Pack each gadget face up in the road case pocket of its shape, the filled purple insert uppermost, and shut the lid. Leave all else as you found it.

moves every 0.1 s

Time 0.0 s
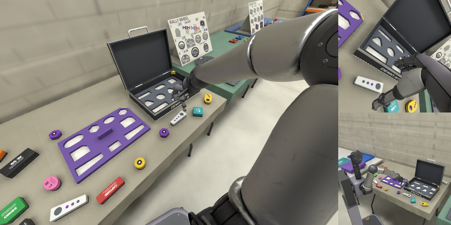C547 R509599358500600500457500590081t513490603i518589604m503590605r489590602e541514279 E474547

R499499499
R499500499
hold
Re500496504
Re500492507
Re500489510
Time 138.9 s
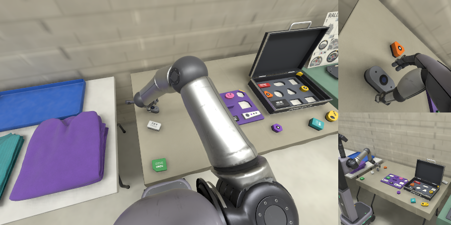C557 R474656362501600500530500595066t513500605i520578605m505578605r492534555e510557311 E486557

hold
hold
R500506500t500508500i500495500m500495500
R500512500500499501500t500510500
R500517500t500505500i500495500m500495500
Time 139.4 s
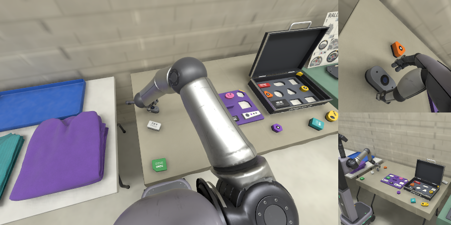C557 R474658362500600500529500596057t513506605i520575605m505575605r492534555e510558311 E486557

R500517500t500503500i500495500m500495500
R500512499t500499500i500499500m500499500
Rt500505500i499497500m500498500r500500499
R500501499501500500500t500502500i500497500m500497500r500499500
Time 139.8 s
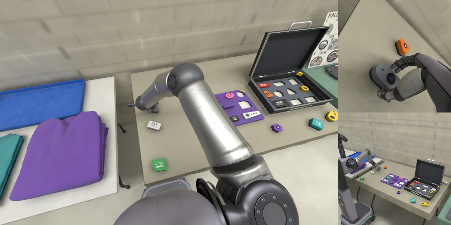C557 R474663362500600500529500596051t513508605i520571605m505571605r492534555e509562312 E486557

Rt500504500i500497500
Rt500510499i500493500m500493499r500500498
Rt499500500i500499500m500499500r500500501
Rt500504500i500495500m500495500r500500501
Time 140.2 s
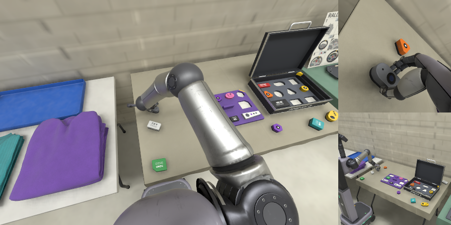C557 R474663362500600500529500596038t513515604i520566605m505566605r492534554e509562312 E486557

Rt500503500i500495500m500496500
Rt500504500m500495500
Rt500504500i500495500m500495500
Rt500499500i499500500m500498500
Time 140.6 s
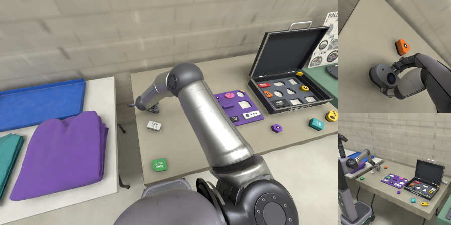C557 R474663362500600500529500596034t513515605i520562606m505562605r492533556e509562312 E486557

Rt500507499i499497500r500500499
Rt501514497i499494499m500496499r500500498
Rt502519495i500492498m500493497r500500497
Ri500492498
Rt501517496i499490498m499491498r500500498
Rm499491498r500500498
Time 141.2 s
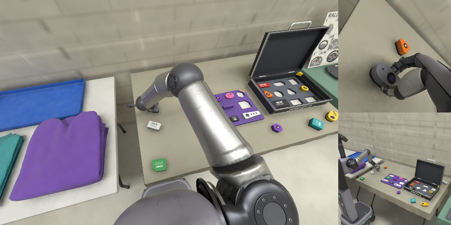C557 R474663362500600500529500596031t513518604i520562605m505562605r492533552e509562312 E486557

Rr500500498
R500492499r500500498
R500479500
R504461500r500500498
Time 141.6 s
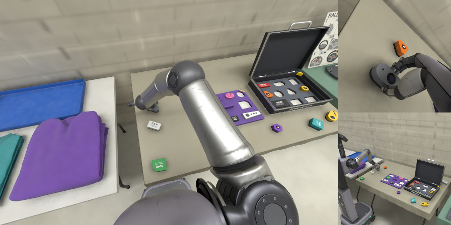C557 R474659362500600500529500596031t513518604i520561605m505561605r492533550e509560311 E486557

R511445500500499500500
R528442501501497500500
R549452502502494499500r500501498
R568469502503493499500
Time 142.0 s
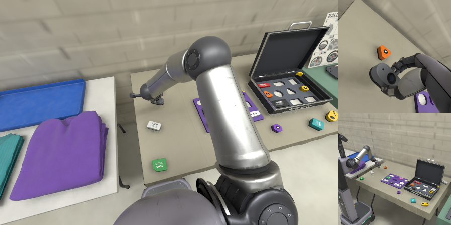C557 R484643363500600502525498597031t513518604i520561605m505561605r492534548e518545309 E486557

R579483503503492499500
R583493502503491499500
R584497502503491499500r500501500
R584499502503491499500
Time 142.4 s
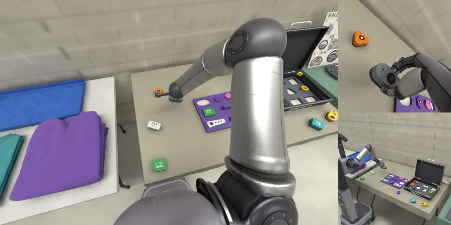C557 R511640364500600506515494599031t513518604i520561605m505561605r492535547e536537307 E486557

R584500502503491500500
R584500503503491500500e578507482
R584500503503491500500e577512476
R583500503504492499500
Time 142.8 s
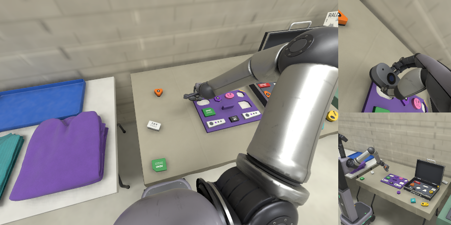C557 R539640366499600510505491599031t513518604i520561605m505561605r492535547e561538302 E486557

R583500502504492499500
R583499502504491499500
R584500503503491500500
R584500503503491500500
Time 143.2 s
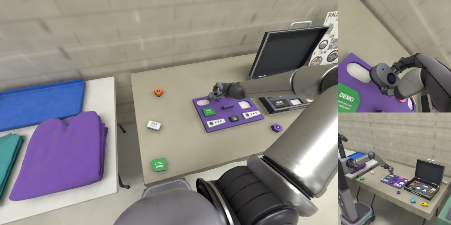C557 R563640367499599513496487599031t513518604i520561605m505561605r492535547e581544291 E486557

R584501503503491500500
R583500502504491500500
R582500502504492500500
R573500502503493500500
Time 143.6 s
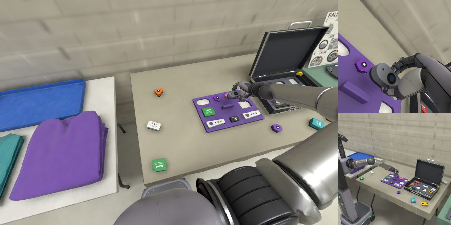C557 R593640369496598518485482597031t513518604i520561605m505561605r492535547e594555280 E486557

R559500502502494500500
R540500501
R522499500501498500500
hold
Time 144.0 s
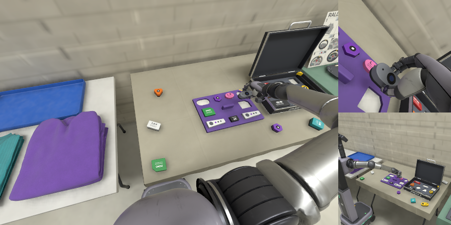C557 R606640369495598519481481596031t513518604i520561605m505561605r492535547e598564277 E486557

hold
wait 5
R498498499
hold
hold
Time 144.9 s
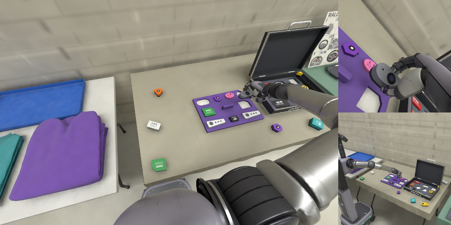C557 R607640369495598519481480596031t513518604i520561605m505561605r492535547e598564277 E486557

hold
B500499500
B500494500
B500483500
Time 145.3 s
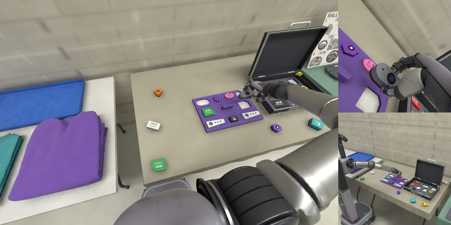C557 R607639369495598519481480596031t513518604i520561605m505561605r492535547e598564277 E486557

B500470500
B500459500
B500449499
B500442499
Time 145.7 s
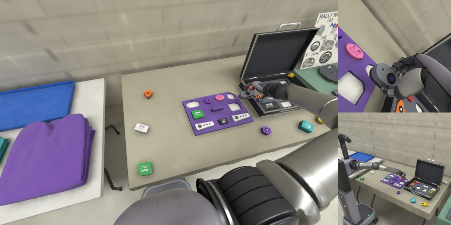C557 R607640369495598519481480596031t513518604i520561605m505561605r492535547e595565276 E486557

B500437500
B500435500
B500434499
B500437499
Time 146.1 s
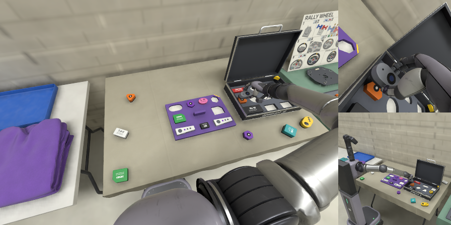C557 R607640369495598519481480596031t513518604i520561605m505561605r492535547e594564276 E486557

B500442500
R498498499 B500450500
B500459500
B500470499
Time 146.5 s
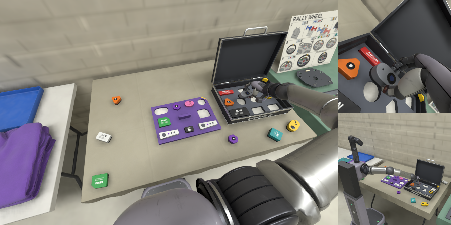C557 R606640369495598519481480596031t513518604i520561605m505561605r492535547e595564276 E486557

B500482500
B501492500
B510492500
Rt500517496m500491497r500501499 B523485500
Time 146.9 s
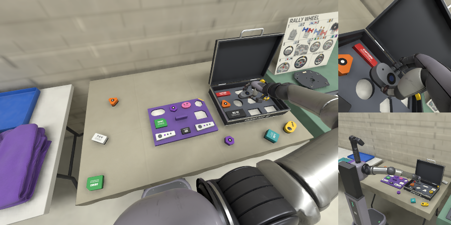C557 R606639370495598519481480596031t513518604i520561605m505561605r492535547e598564279 E486557

B535477500
B540472499
B538473499
B530479500
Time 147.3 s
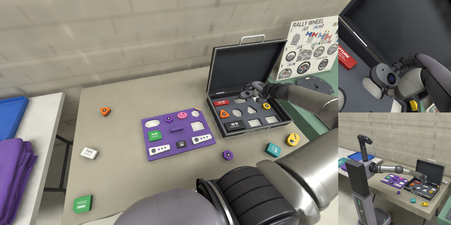C557 R606641369495598519481481596031t512518604i520561605m505561605r492536547e596564274 E486557

B517489500
hold
hold
hold
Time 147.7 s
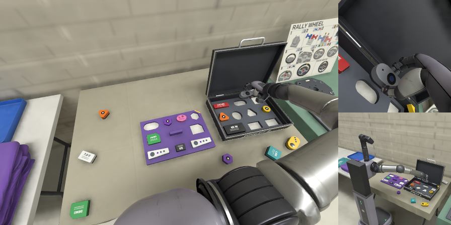C557 R606640369495598519481480596031t511518604i520561605m505561605r492536547e598564277 E486557

hold
hold
hold
hold
